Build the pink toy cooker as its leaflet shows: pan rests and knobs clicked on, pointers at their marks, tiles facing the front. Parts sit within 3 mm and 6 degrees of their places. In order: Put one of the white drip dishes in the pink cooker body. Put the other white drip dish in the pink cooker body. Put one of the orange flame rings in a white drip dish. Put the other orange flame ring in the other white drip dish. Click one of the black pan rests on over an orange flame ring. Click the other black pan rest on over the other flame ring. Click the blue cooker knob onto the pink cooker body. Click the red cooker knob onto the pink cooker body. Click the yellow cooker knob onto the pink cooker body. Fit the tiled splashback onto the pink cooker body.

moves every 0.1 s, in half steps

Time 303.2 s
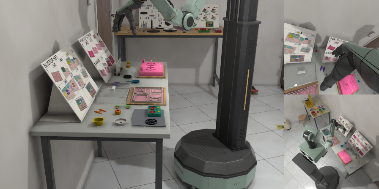C520 R475567677495600495423500564115t519487648i527625649m505626650r484626645e557559711

hold
B500500502
B500500507
B500500514
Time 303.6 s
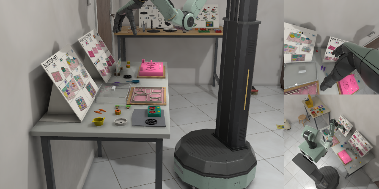C520 R477567675496600494422500563115t519487648i527625649m505626650r484626645e557559710

B500500521
B500500527
R502500496 B500500533
B500500539
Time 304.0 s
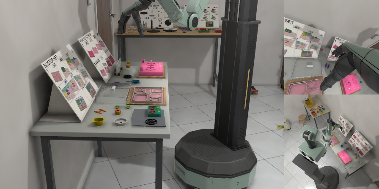C520 R486567661496600494417500555115t519487648i527625649m505626650r484626645e562559705

B500500544
B500500549
B500500554
B500500558
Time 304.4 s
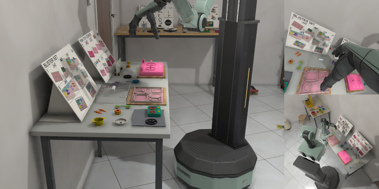C520 R504567640497600494409500542115t519487648i527625649m505626650r484626645e572559695

B500500560
B500500563
B500500565
R503500500 B500500567
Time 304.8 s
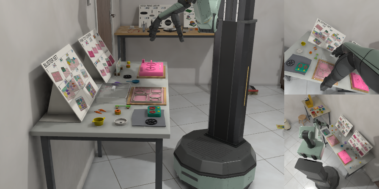C520 R531567618498600493403500523115t519487648i527625649m505626650r484626645e586559686

B500500567
B500500567
B500500566
B500500564
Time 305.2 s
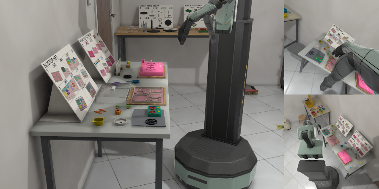C520 R560567602500600493400500505115t519487648i527625649m505626650r484626645e604559679

B500500562
B500500560
B500500557
R498498501 B500500552
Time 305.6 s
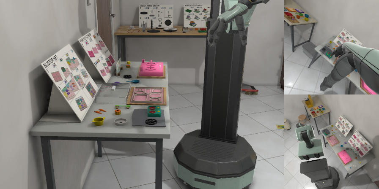C520 R595567592501600493401500484115t519487648i527625649m505626650r484626645e620559675

B500500547
B500500542
B500500537
B500500531
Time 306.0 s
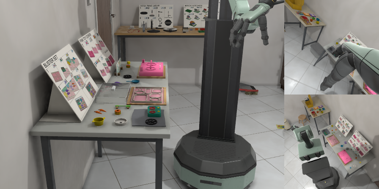C520 R614567589502600493404500473115t519487648i527625649m505626650r484626645e632559675

R498500500 B500500524
B500500518
R496500500 B500500512
hold
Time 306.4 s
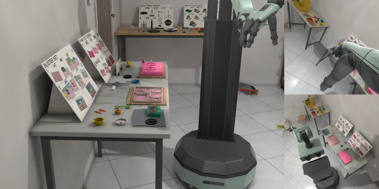C520 R624567589502600493405500467115t519487648i527625649m505626650r484626645e637559676

B504500500
B513500499
B523500499
B531500500
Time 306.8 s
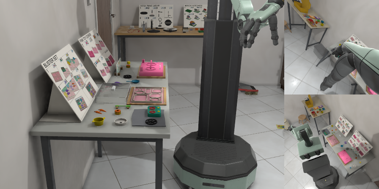C520 R623566582502600493405500467115t519487648i527625649m505626650r484626645e636560670

B539500500
B546500499
B552500499
B556500499
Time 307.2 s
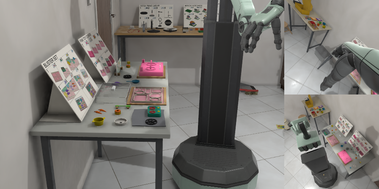C520 R619567564502600493405500468115t519487648i527625649m505626650r484626645e632560651

B559500499
B559500499
B558500500
B556500500
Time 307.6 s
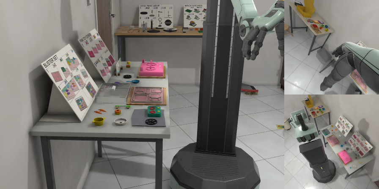C520 R612567535502600493405500468115t519487648i527625649m505626650r484626645e626559625

B552500500
B546500499
B539500499
B531500500
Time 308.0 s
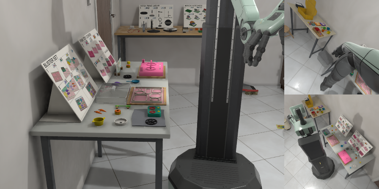C520 R608567518502600494405500468115t519487648i527625649m505626650r484626645e621559605

B522500500
B513500500
B504500499
B500500494
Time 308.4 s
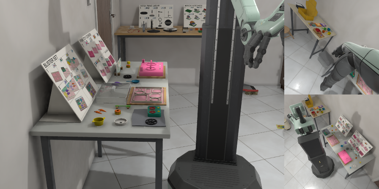C520 R606567512502600494405500468115t519487648i527625649m505626650r484626645e620559599

B499500486
B500500477
R496502496 B500500469
B500500462
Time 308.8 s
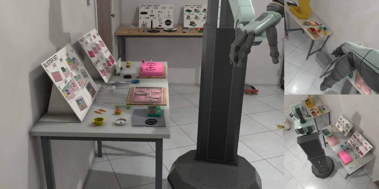C520 R592567513502600493403500476115t519487648i527625649m505626650r484626645e614559598

B500500455
R499498504 B500500450
B500500445
B500500441
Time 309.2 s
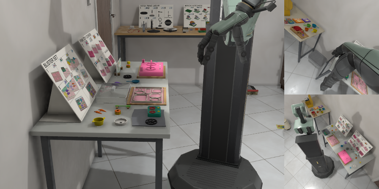C520 R564567518501600493400500492115t519487648i527625649m505626650r484626645e600560599

B500500437
B500500435
B500500435
B500500436
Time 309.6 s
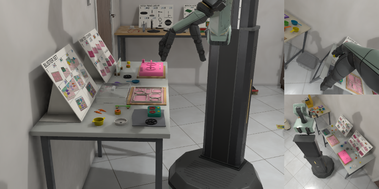C520 R531567531499600493401500512115t519487648i527625649m505626650r484626645e583560603

B500500437
R500500500 B500500439
B500500442
B500500447
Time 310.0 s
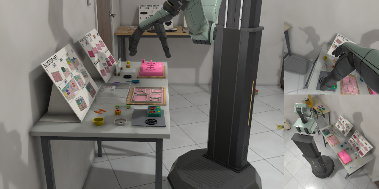C520 R503567549498600493405500530115t519487648i527625649m505626650r484626645e567560610

B500500452
B500500459
R501500499 B500500465
B500500473
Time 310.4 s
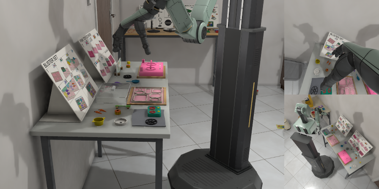C520 R488567562497600493408500540115t519487648i527625649m505626650r484626645e557560617

B500500481
R501498498 B500500489
R503498497
hold
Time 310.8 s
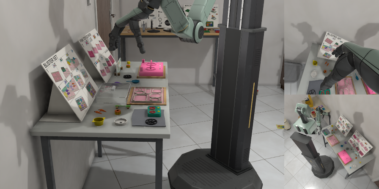C520 R484567566497600493410500544115t519487648i527625649m505626650r484626645e554559619

hold
hold
hold
R500502500
R500514500e500514500
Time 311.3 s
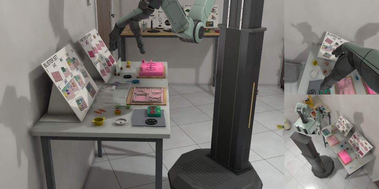C520 R484567566497600494410500544115t519487648i527625649m505626650r484626645e554559619

R500532500e500532500
R500544500e502544501
R500548500e502544501
R500548500e500544503
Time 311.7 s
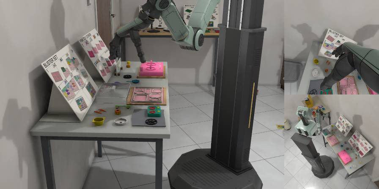C520 R484577566497600494410500544115t519487648i527625649m505626650r484626645e555568619

R500540500e500540500
R500524500e498532496
hold
R499500502
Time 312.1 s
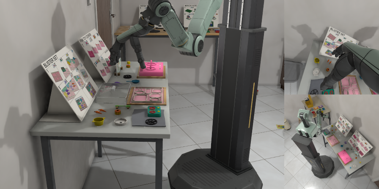C520 R484582566497600494410500544115t519487648i527625649m505626650r484626645e554575618

hold
hold
hold
R500500500 E495500
R501500498 E475498
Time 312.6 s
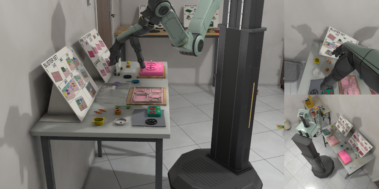C520 R484582566497600494410500544115t519487648i527625649m505626650r484626645e554574619

E443496
E411493
E387491
E378490
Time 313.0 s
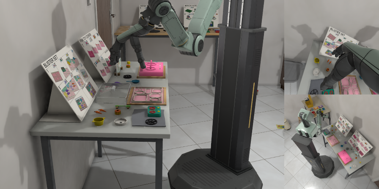C520 R484582566497600494410500544115t519487648i527625649m505626650r484626645e554574618

E386491
E410493
E445496
hold
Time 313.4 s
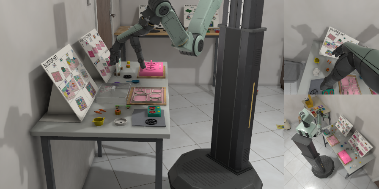C520 R484582566497600494410500544115t519487648i527625649m505626650r484626645e554574618

hold
hold
hold
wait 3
Ri499500500m500492500r500498500
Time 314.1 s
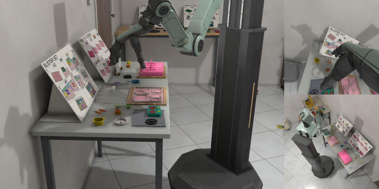C520 R484582566497600494410500544115t519487648i527625649m505626650r484626645e554574618

Ri496500500m500469494r500477500
Ri494500499m501440472r501439484
Ri494500499m502438446r502427449
Rr502450438
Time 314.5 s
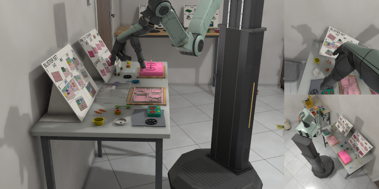C520 R484582566497600494410500544085t519487647i521625648m507558610r485554614e554574618

Rr502482452
Rm501497492r501501483
Rm501499493r501500494
hold
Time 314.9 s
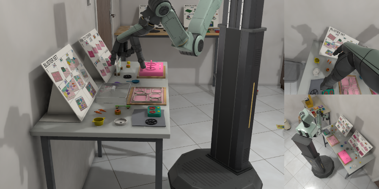C520 R484582566497600494410500544082t519487647i520625648m508552593r487550582e554574618

R500502500502498500500t500502501i499491502
R498514500506492497500t500505501i499488502
R494528499510484495500t500508501i500486501
R490542497514476495500t500511501i500494500
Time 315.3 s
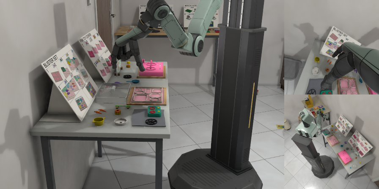C520 R483586566500600499406500535070t520492648i520611650m508552590r487549580e554575619

R490550497518472494500t500510501i500496500
R492552497520470494500t500507499i500497500
R492552497520470496500t500505498
R492554497520470498500t500501500i500492500m500500499r500500499
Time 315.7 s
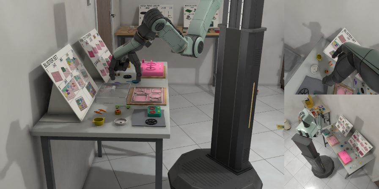C520 R481596566502599513401500516059t520502649i520608650m508552590r487549580e555577621

R491554495520470498500t500515501i501482500m500500497r500500497
R491554495520470500500t500503500i500499500m500501500r499500500
R494554497518470502500t500500499i500507500m500500501r500500501
R494554497518470502500
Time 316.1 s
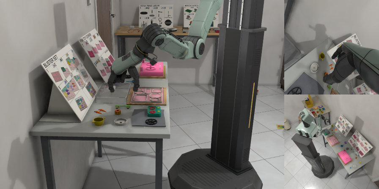C520 R479610566497595531401500490053t520507649i520605650m508553589r487549579e557579623

R494554497518470504500
R496554496519470506500
R498554498519470506500
R498554498519470506500
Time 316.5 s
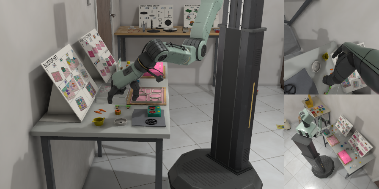C520 R477622565485589543406500467056t520505648i520608650m508552589r487549580e559581625

R496554498517470508500
R496556498517470508500
R498554498515472511500
R500542500511478507500
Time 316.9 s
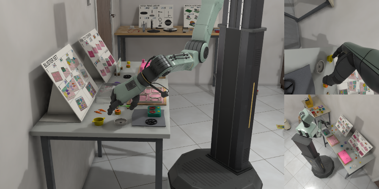C520 R476634565470581550415500448056t520505648i520608650m508552589r487549580e563585628

R500528500507488505500
R500512500
R500504500500498500500
hold
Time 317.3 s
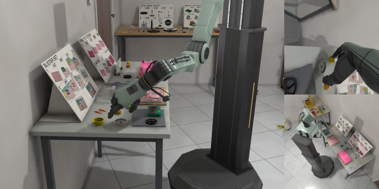C520 R476636565467580550417500444056t520505648i520608650m508552589r487549580e564586629

hold
hold
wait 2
R502510504t500504500i500498500
R503522508t500507500i500495500
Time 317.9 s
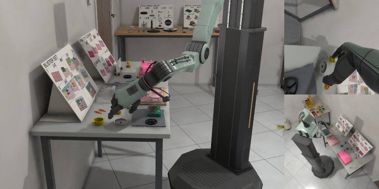C520 R476637565467580550417500444055t520505648i520607650m508552589r487549580e564586629

R503528510
R501526506t500506500i500495500
R500524502t500505500i500495500
R500520500t500505500i500495500
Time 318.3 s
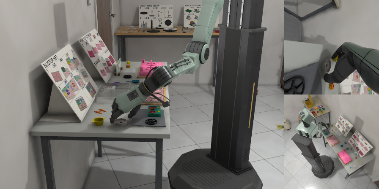C520 R476643567467580550417500444044t520513648i520601650m508552589r487549580e564587630

R500514500t500504500i500495500
R500508500t500504500i500495500
Rt500504500i500495500
Rt500504500i500495500
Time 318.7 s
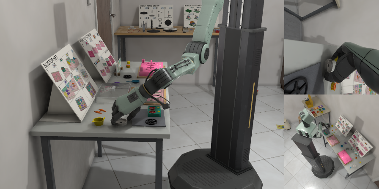C520 R476645567467580550417500444035t520519648i520594650m508552589r487549580e564586630

Rt500503500i500495500
Rt500503500i500495500
Rt500499500i500499500
Rt500504500i500496500m500500499r500500499
Rt501508499i501493499m500500496r500500496
R500492500t501511499i501491499
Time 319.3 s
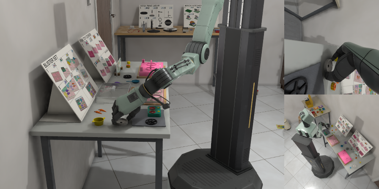C520 R476645567467580550417500444032t520521648i520590650m508552587r487549577e564586630

R500480502m500500496r500500496
R501466514500498500500t500511499i501489499m500500496r500500497
R501456532m500500496r500500497
R503454558500498500500m500500496r500500497
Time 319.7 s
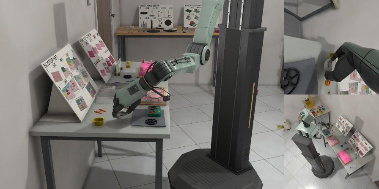C520 R476637572466580549418500443031t520521649i520590650m508552582r487549573e566589634

R503454578500496500500i501489498m500500496r500501497
R505460592
R505466598502498500500m500500497r500501497
R507470600502496500500
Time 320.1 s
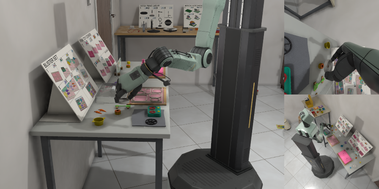C520 R478628592464580548420500440031t520521649i519589650m508553578r487550570e572597649

R510472604m500501498r500501497
R510476606502498500500
R510480606502498500500
R512482605502498500500m500501499r499501499
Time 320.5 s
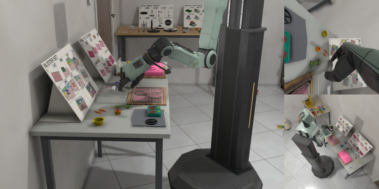C520 R480623615463580547421500438031t520521649i519589650m508553577r487551568e581602664

R514482605502498500500
R514482605502498500500
R516484603502498500500
R516486603502498500500
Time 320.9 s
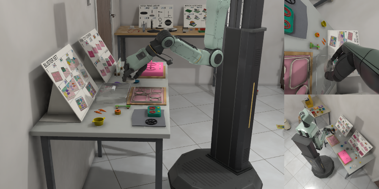C520 R484619638462580546423500436032t520521649i519589650m508554576r486552567e592603676

R518486605502496500500
R520488605
R520488603502498502500
R519490597502498502500
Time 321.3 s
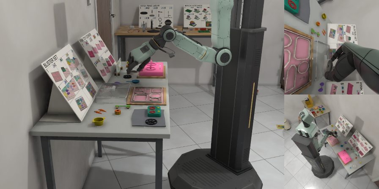C520 R488616661460580545425499434032t520521649i519589650m508554576r486552567e604603681

R518492589502498500500
R518494585502498500500
R518494583
R518494579502498500500
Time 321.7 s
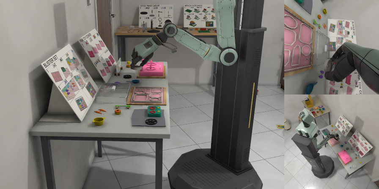C520 R492614680459580544427499432032t520521649i519589650m508554576r486552567e613602678

R519494577
R519498577
R519500577500498498500
R519498577
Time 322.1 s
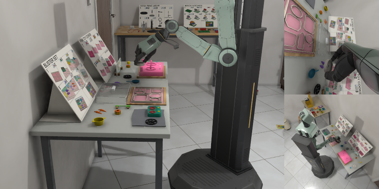C520 R496613697458580542428499430032t520521649i519589650m508554576r486552567e613601672

R519498577502498500500
R521500576
R523502578502498498500
R522502582
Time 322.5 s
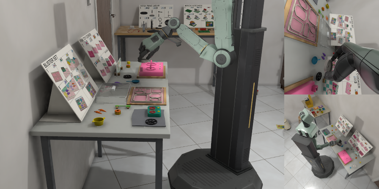C520 R501613712456580542430499429032t520521649i519589650m508554576r486552567e608602668

R524506586500498498500
R527508592
R529512596502498498500
R531518595
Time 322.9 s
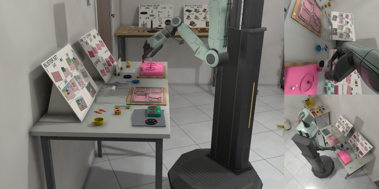C520 R508615735455579541432499427032t520521649i519589650m508554576r486552567e598603673

R528524586502498498500
R520530566
R512530541500498496500
R506526518500498498500
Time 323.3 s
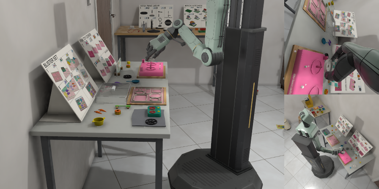C520 R512621747454580539434499425032t520521649i519589650m508554576r486552567e593603680

R503516506502498498500
hold
hold
hold
hold
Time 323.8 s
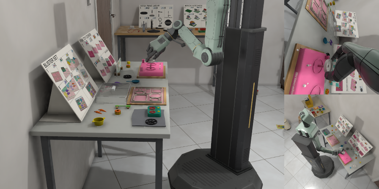C520 R512623748455580540434500425032t520521649i519589650m508554576r486552567e593603680

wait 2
R500506502
R500512504
R500514504
R500516502
